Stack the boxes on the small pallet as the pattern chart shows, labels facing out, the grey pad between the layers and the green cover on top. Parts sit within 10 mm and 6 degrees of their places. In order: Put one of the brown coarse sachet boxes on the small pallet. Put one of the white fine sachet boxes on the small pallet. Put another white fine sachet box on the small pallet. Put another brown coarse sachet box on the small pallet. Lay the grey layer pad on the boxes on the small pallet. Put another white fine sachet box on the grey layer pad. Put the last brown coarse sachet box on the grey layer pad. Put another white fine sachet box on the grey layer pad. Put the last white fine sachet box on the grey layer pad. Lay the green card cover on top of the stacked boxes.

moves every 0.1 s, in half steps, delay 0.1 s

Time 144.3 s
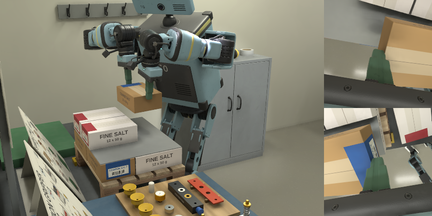C518 R464596623505599490454511588000e417556690 L488597580495599510453488588000e558556611

R513532488492504499500 L485528512503508506500
R513552487 L487548512
R509558489494502497500 L488558515
R505560489 L486562518
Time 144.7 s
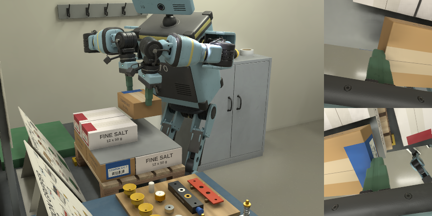C518 R465607623504599489456511589000e416561690 L488607580494599509455489589000e559562611

R505554487 L486556516
R502540486 L481542514
R500526484 L479528512
R502512486e500502500 L481514514
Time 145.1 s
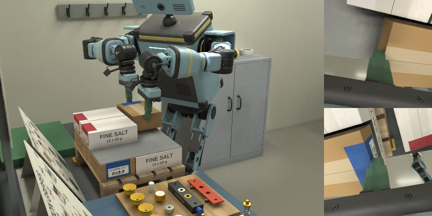C518 R464617623504599489456511589000e415567690 L487617579494599509455489589000e558566610

R505506487 L486508516
L488502517
hold
hold
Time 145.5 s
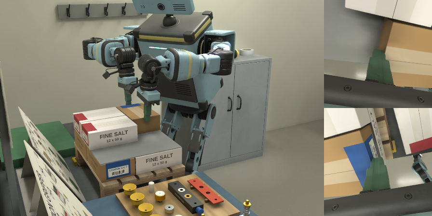C518 R463619622504599489457512589000e415567690 L486619579494599509455489589000e557568610

L488496517
hold
R506496495494498497500 L493496511506502503500
R502494500 L498494502506500503500
R497490508496498498500 L503490494
R493480513 L507482487
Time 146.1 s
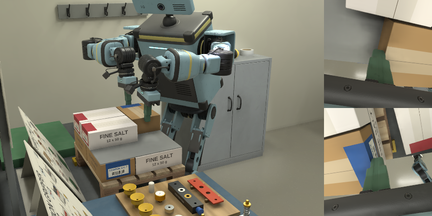C518 R463619623505599488456513589000e414567691 L487619579493599510455488589000e557568610

R493452513498500498500 L507452489e494470501
R498430514500502496500 L500428496502504500500
R506434540502520498500 L476430515502520498500
R518458568502538498500 L450458536502538498500
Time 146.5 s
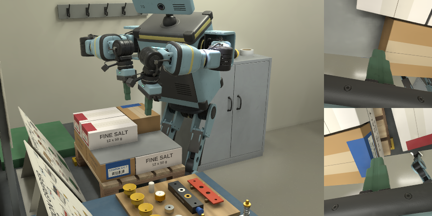C518 R462609625506599486456515589000e411563693 L487609576493599512456486589000e556562611

R526488584502550498500e472482523 L429488552500552500500
R527510583502556498500e482488516 L426510559500554500500
R525516564502546500500 L439514549500544500500
R519510540502530500500 L459508533498530500500
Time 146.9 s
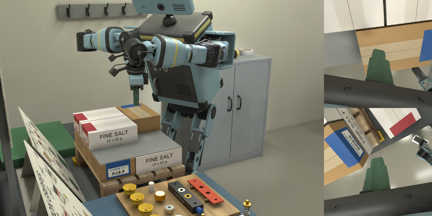C518 R467605642502599485489515598000e406559697 L474605586498599514489486598000e543561614

R510508519502514500500 L482506518500516500500
L495502507500504500500
R500500500500500500500
hold
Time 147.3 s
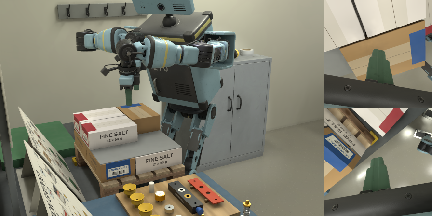C518 R470607647500599486503514599000e406559698 L468607591500599514503486599000e538561615

hold
B500501495
B499502487
B498503477
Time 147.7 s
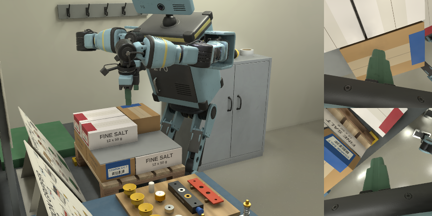C518 R469607648500599485504515599000e406559698 L467606591500599514504486599000e537561615

B498504469
B498506460
R500500500 B497507452
B496509444
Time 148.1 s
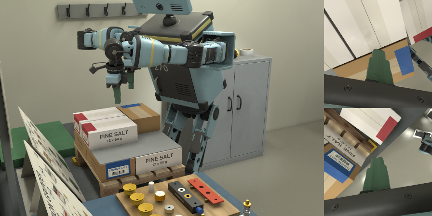C518 R461607654498599486516515598000e404559713 L452607599502599514516486598000e524561613

L500500500 B496510438
B496510432
B496510428
B496511424
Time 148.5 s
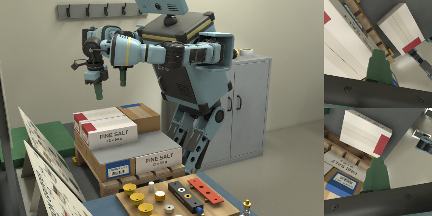C518 R451607665495599486533515593000e405559729 L433607612504599513533486593000e509561614

B496512421
B495512420
B495512419
B495512420
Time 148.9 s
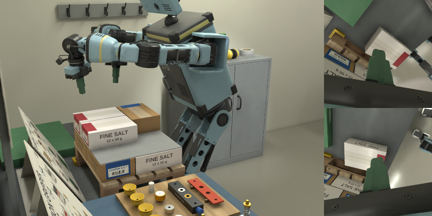C518 R441607682492599488554515583000e411559756 L410607635508599512554486583000e485561619

B496512422
B496511424
B496511428
B496510433
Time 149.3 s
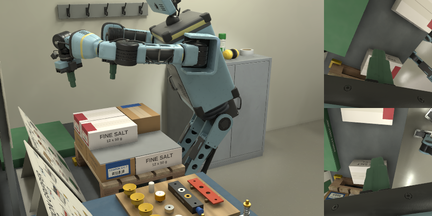C518 R435607701489599490572515568000e424559780 L394607663510599510572486568000e463561629

B496509439
B497508445
B497507453
B498506461
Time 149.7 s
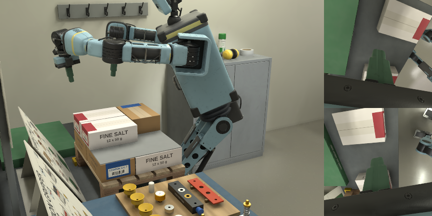C518 R434607717488599492583515554000e438559796 L387606686512599508583486554000e447561641

B498504469
B499503478
B499502488
hold
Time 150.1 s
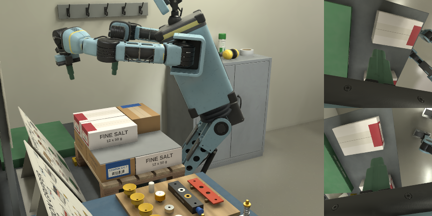C518 R434607724487599493587515546000e446559804 L385606697512599507587486547000e440561648

hold
hold
hold
R500520500 L500520500
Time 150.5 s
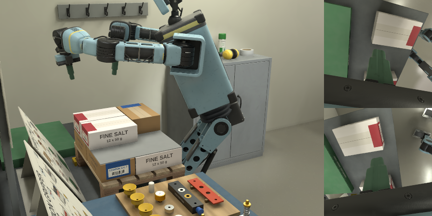C518 R434607724487599493587515546000e446559804 L385607697512599507587486546000e440561649

R500542500 L500542498
R500568500500498500500 L498568496500498500500
R500584500500498500500 L498584496
R502596500 L498596496500498500500
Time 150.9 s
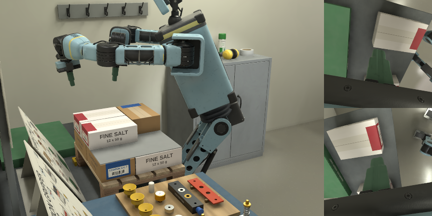C518 R434618724487599493587515547000e446564804 L385617697512599507587486547000e440566648

R502596500500498500500e500548500 L498596496500498500500e500544502
R502594500e502544498 L498596496500498500500e502540504
R502590500500498500500e504548498 L498590498500498500500
R502572500e504540498 L500572498500498500500
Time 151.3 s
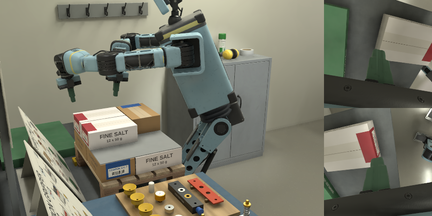C518 R435638724488599493587514548000e446575804 L384638696512599507586486548000e440576648

R500548502e502524498 L498548498
R500522500 L500524498
hold
R500498500
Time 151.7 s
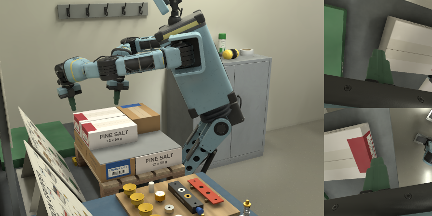C518 R435647724488599493586514549000e446581804 L384647695512599507586486549000e441582649

hold
R500504500 L500504500
R498522498500498500500 L502522500500498500500
R496544496 L504544500
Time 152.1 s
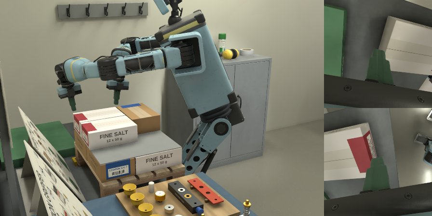C518 R435648724488599493586514549000e447581804 L384648695512599507586486549000e441582649

R492554497500498500500 L506554501
R489552495 L509550505
R485532492 L515532508
R481512488 L521512512
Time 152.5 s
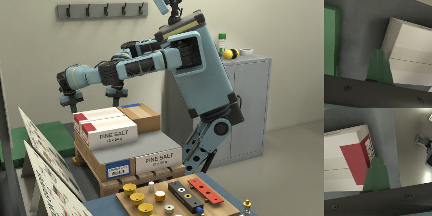C518 R432659722488599493586514550000e447588801 L387659696512599507586486549000e442588650

R481500488 L519500510
R483500490 L517500510
R483500490 L515502512
hold
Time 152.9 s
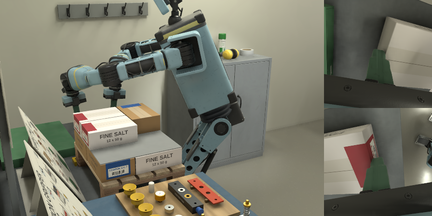C518 R431659721490599494586512550000e447588799 L388659697510599506586488550000e442588648

hold
R487478491e496482498 L513480511
R487454491 L513456511
R485418494 L512422513e495458489
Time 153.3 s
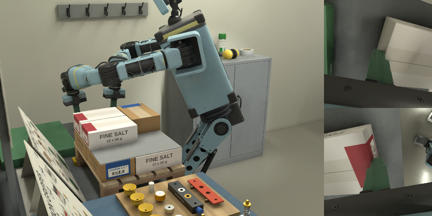C518 R431657721491599494586511550000e447587799 L388657697510599506586489550000e442588647

R487396495 L515402512e495450489
R485382496 L513388513e497446488
R487380493 L515388512e497446492
R487380493 L515388512
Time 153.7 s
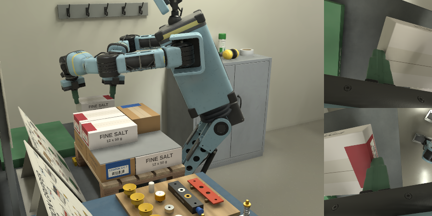C518 R431637721490599495586511550000e446577800 L388636697509599505586489550000e441577644

R487378495 L513384513
R487380495 L515386512
R488380497495498507500e504436502 L515386512504500496500
R481390514495490507500e508440519 L518394518504490496500e503446510
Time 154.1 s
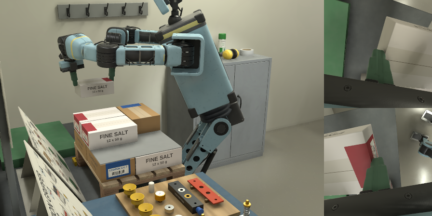C518 R430612721490599495586511550000e445564800 L388612697510599505585489551000e441566643

R476408539495478507500 L523410526505478493500e503454510
R465440566495464507500 L533444539505466493500e502472504
R459474581494452505500 L538478548506454495500
R453490586495446507500 L542492554506448495500
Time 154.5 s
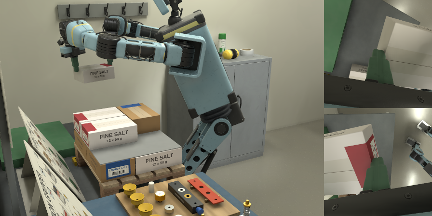C518 R427597733492599493573511567000e448556808 L391597700508599507572489568000e441557644

R451494582495446507500 L547494557506448495500
R452494576495446507500 L551494563508448495500
R451494570495444507500e524512552 L550494569508448497500
R451494564492444505500e521506540 L550494573508450497500
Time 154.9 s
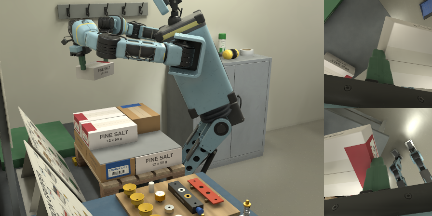C518 R418597753496599490541510591000e453560824 L398597708504599510539490592000e442556643

R452494560492444505500 L551496577508448497500
R454496554494444505500 L550496583508448497500
R455494547494444505500 L548494587508448499500e496486537
R457496543492444503500 L546494589510448499500e497482543
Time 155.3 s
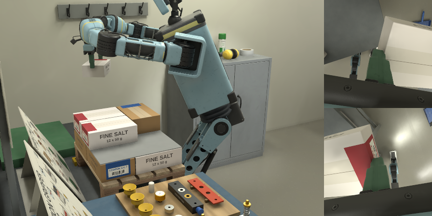C518 R408597769501599489502511599000e456562831 L407597721500600510500490600000e441554647

R460496539492444503500 L545494594510448501500
R461496533494442503500 L541492598508448501500
R465498528494442501500 L537494600508446501500
R468496524494444501500 L532494603508446503500
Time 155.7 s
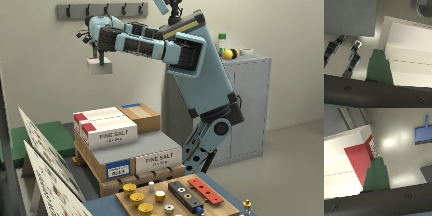C518 R398597781505599490462511592000e456562831 L416597737496600509461490592000e441550657

R472496519494446501500 L527494600508448503500
R483496510494454499500 L520492584509458505500e512482567
R492496501496466498500 L509494561509470505500
R501494492 L498494536509484505500
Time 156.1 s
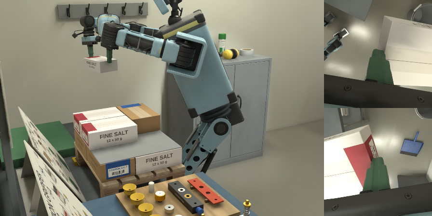C518 R392597789508599491434512574000e454562827 L423596754492599507433490574000e442547674

R506496485496492496500
hold
hold
hold
B501502504
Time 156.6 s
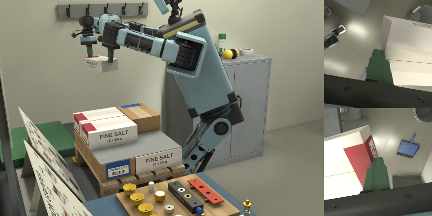C518 R391597789508599492430511571000e454561826 L424597756492599507430489571000e443547677

B502505512
B504508520
B505512528
B506515536
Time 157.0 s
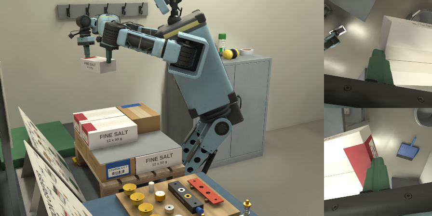C518 R387597781508599493427511568000e450561821 L421597749492599507427489567000e444547672

B508518543
B509521550
B510524556
B510527562
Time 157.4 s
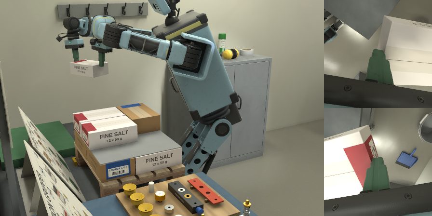C518 R377597751509599494419511557000e435561801 L415597724491599506418489557000e448547653

B511529567
B512531572
B512532576
B512534578
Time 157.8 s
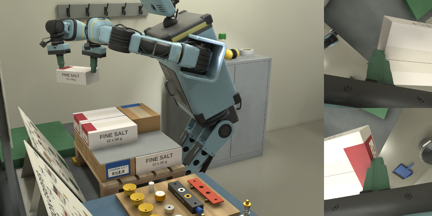C518 R370597703510599496409511539000e416561766 L413597686490599504408489538000e459547623

B513535580
L488492503 B513535582
B513535583
B513535582
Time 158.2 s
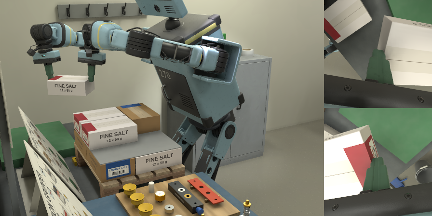C518 R375598647511599499402511515000e404561720 L421597641489599501402489515000e480547592

B513535581
B513534579
B513533577
B512531573
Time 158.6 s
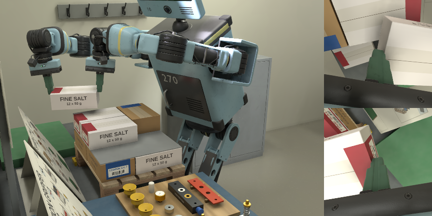C518 R393597594511599502401511491000e404561672 L439597599489599499401489490000e509547566

B511529568
B510527564
B510525558
B509522552
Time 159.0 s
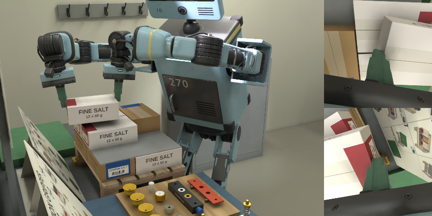C518 R418597555510599504405511471000e413561632 L462597569490599497405489470000e538547551

B508519545
B507516538
B506513530
B504509522
